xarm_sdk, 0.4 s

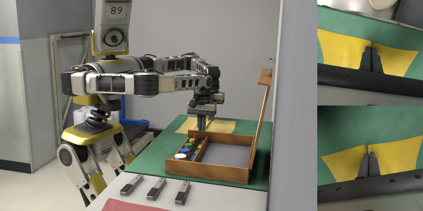R 412 120 13, 0 1 -100, -96 -26 0, 2. L 359 314 13, 0 0 -100, 96 26 0, 3. Base. Camera 1062 -1149 485, -54 80 -25, 83 56 0
right.set_servo_cartesian([411.8, 119.7, 13.2, -179.8, 0.3, -74.7])
right.set_gripper_position(14)
left.set_servo_cartesian([359.4, 314.3, 13.2, 179.8, 0.0, 105.3])
left.set_gripper_position(23)
base.move(0.0, 0.0, 0.0)

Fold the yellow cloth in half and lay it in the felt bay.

right.set_servo_cartesian([413.0, 119.5, 22.8, -180.2, -0.1, -74.6])
right.set_gripper_position(0)
left.set_servo_cartesian([359.2, 314.7, 22.1, 180.1, -0.1, 105.3])
left.set_gripper_position(42)
base.move(-0.1, 0.0, 0.0)
